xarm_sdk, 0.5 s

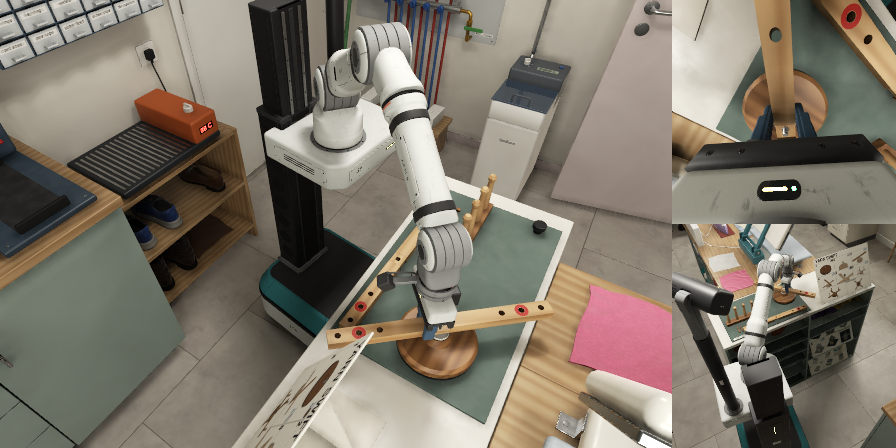R 606 -379 84, 0 0 -100, -76 65 0, 29. Base. Camera 783 -826 820, -47 52 -71, 76 65 -2
arm.set_servo_cartesian([605.5, -379.2, 83.6, 179.9, -0.1, -130.8])
arm.set_gripper_position(226)
base.move(0.0, 0.0, 0.0)

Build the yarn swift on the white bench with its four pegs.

arm.set_servo_cartesian([605.6, -378.5, 74.1, 179.9, 0.0, -130.8])
arm.set_gripper_position(0)
